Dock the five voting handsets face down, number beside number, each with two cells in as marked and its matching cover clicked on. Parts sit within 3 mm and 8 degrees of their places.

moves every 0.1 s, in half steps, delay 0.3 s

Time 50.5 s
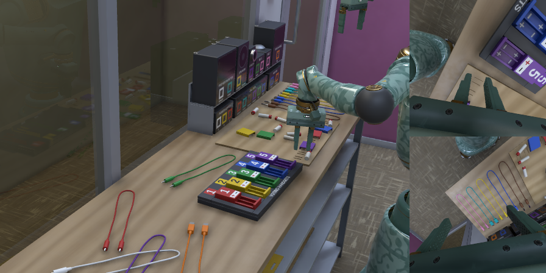C524 R642620767500600500423500436110e712574784 L584682632499600500403499525026e602617561

L508506506501504499500
hold
L501500501
hold
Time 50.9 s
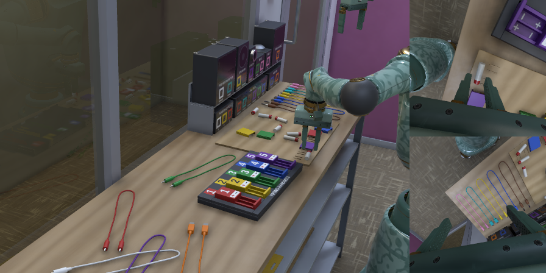C524 R642620767500600500423500436110e712574784 L587684635500600500405500532026e598616565

L500502500
L497512497500502500500
L494522497500504500500
L496524499500504500500
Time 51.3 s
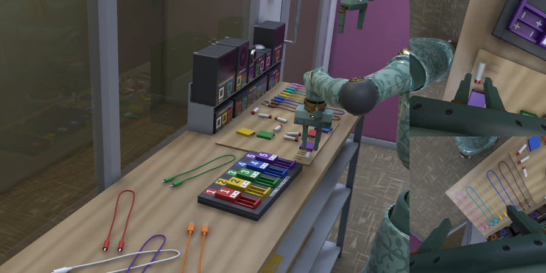C524 R642620767500600500423500436110e712574784 L587685636500600500405500532026e597616565

L499520499
L501512499
L500506500
hold
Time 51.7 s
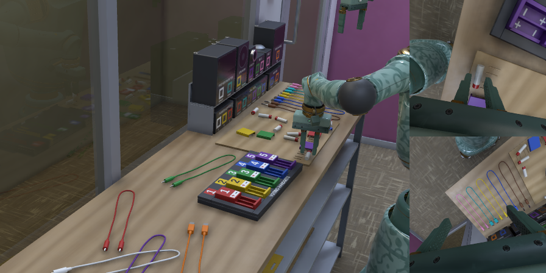C524 R642620767500600500423500436110e712574784 L586689635501600500406501534026e596616566

hold
hold
L501498499501500501483
hold
L500498500500500500500
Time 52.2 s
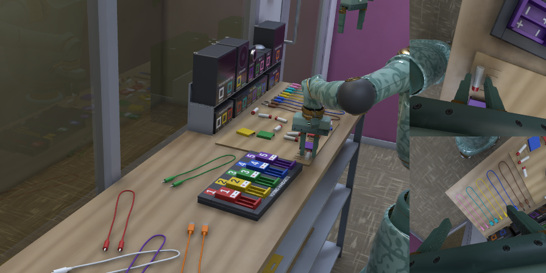C524 R642620767500600500423500436110e712574784 L586690635500600500406500534026e596616566

hold
hold
L501500499500500500495
L503500500500500500504
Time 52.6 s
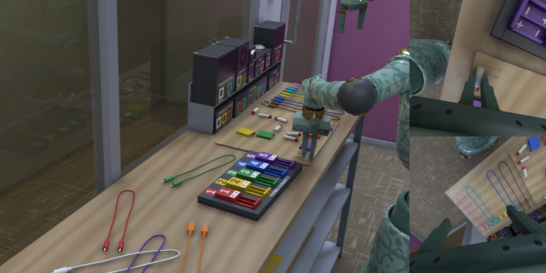C524 R642620767500600500423500436110e712574784 L586690635500600500406500534013e596616566

hold
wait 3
L500474500
L499454496
L492452486500494500500
